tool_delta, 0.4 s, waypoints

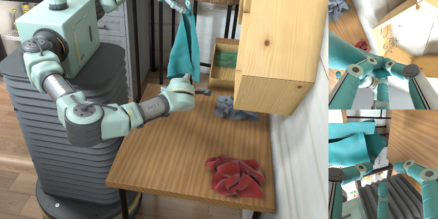R 53 649 953, 3 47 88, -51 77 -39, 40, tips 0 -28 146, 24 14 147, -24 14 146. L 82 421 1105, 70 50 -50, 65 -73 19, 0, tips 0 5 148, 6 -4 148, -8 -6 149. Base. Camera 846, 0 62 79, 100 0 0

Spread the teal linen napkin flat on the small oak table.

R500499501500499500500t500500500i500500500m500500500 L502500499514476516513t500484491i480511486m522514485 B500500500
